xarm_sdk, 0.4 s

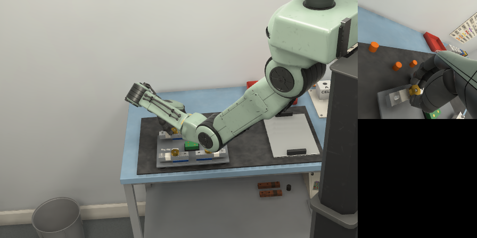R 679 -106 78, -10 -6 -99, -3 -100 6, 22, tips 16 36 148, 32 75 149, 8 79 149, -14 52 67. Base. Camera -502 911 1222, 61 -54 -58, -70 -71 -8
arm.set_servo_cartesian([678.9, -105.6, 77.5, 176.5, 5.6, -1.8])
arm.set_gripper_position(164)
arm.move_thumb(16.0, 35.7, 148.4)
arm.move_index(32.4, 75.2, 149.4)
arm.move_middle(8.4, 78.8, 149.0)
arm.move_ring(-13.6, 52.0, 66.9)
base.move(0.0, 0.0, 0.0)

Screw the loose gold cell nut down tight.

arm.set_servo_cartesian([676.7, -105.7, 76.4, 176.9, 5.9, -2.0])
arm.set_gripper_position(249)
arm.move_thumb(17.2, 27.4, 148.3)
arm.move_index(31.3, 82.3, 149.7)
arm.move_middle(7.9, 86.0, 149.9)
arm.move_ring(-13.6, 49.9, 70.9)
